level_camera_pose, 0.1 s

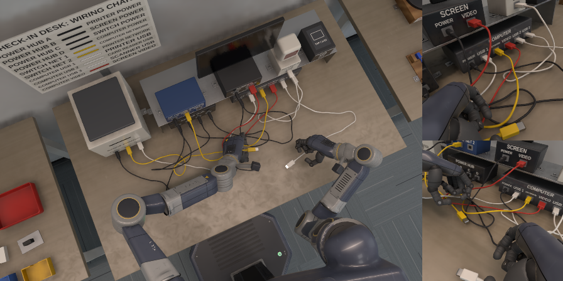R 334 1176 170, -38 88 -28, -60 0 80, 14, tips 17 26 106, 17 67 108, 6 44 74, -10 41 66, -21 39 60. L 136 1200 201, 45 89 3, 7 0 -100, 13, tips 18 -27 107, 17 -67 107, 6 -44 74, -10 -40 66, -22 -39 60. Base. Camera 1996, 0 98 19, 100 0 0
R583794293462588472440500580014t500500500i500500500m500500500r500500500l500500500 L534800300545589503507500400013t500500500i500500500m500500500r500500500l500500500 B500500500

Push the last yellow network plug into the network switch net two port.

Rl501500500 L537803300543590500499500400013
